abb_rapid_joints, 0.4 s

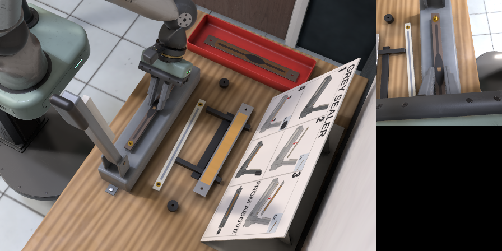R joints 17 20 40 110 -45 76 -47, 478 8 83, 0 -55 -84, -100 0 0, 17. Torso joints 347. Camera 838 -514 1097, -23 43 -87, 88 47 0
MoveAbsJ [16.9,20.1,40.2,109.8,-44.9,75.7,-47.1], vmax, fine, tool0;
g_MoveTo 16.9;
Set_torso [346.7];

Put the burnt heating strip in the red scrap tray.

MoveAbsJ [17.2,18.6,40.6,108.4,-43.6,77.3,-49.3], vmax, fine, tool0;
g_MoveTo 0.0;
